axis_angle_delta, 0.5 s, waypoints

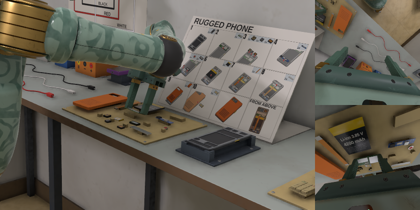R 523 -99 27, -38 2 -93, -5 -100 0, 57. L 486 241 307, 0 -1 -100, -40 92 -1, 110. Camera -375 -1072 429, 68 68 -29, 71 -70 4

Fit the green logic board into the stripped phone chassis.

right position: 1.7 -7.5 4.1; rotation: -0.01 -1.00 0.06 8.6; gripper: 5.3
left position: 0.0 -0.1 0.0
